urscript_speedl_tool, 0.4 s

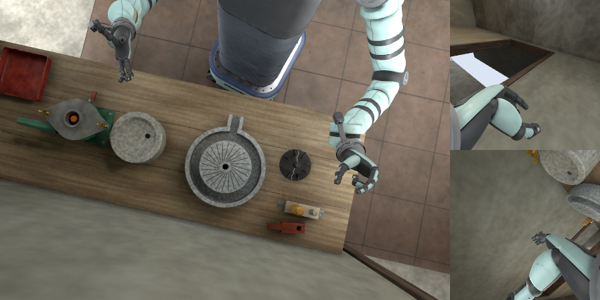R -274 767 284, -12 -93 -34, 36 27 -89, 81, tips 13 -31 89, 18 110 89, 3 111 91. L 256 663 -28, -68 -52 -52, -73 57 39, 20, tips 13 -17 104, 13 -62 106, 5 -36 62. Base. Camera 1076, 1 100 6, 100 -1 0

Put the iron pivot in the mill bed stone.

speedl(in_tool([0.018, 0.046, -0.027, 0.13, 0.76, 0.57]), a=5) # right
rq_move(0) # right
set_thumb([0.000, 0.000, 0.000]) # right
set_index([0.000, 0.000, 0.000]) # right
set_middle([0.000, 0.000, 0.000]) # right
speedl(in_tool([-0.039, 0.014, -0.028, -0.39, 0.23, 0.18]), a=5) # left
rq_move(192) # left
set_thumb([0.000, 0.000, 0.000]) # left
set_index([0.000, 0.000, 0.000]) # left
set_middle([0.000, 0.000, 0.000]) # left
set_base([0.000, 0.000, 0.000])
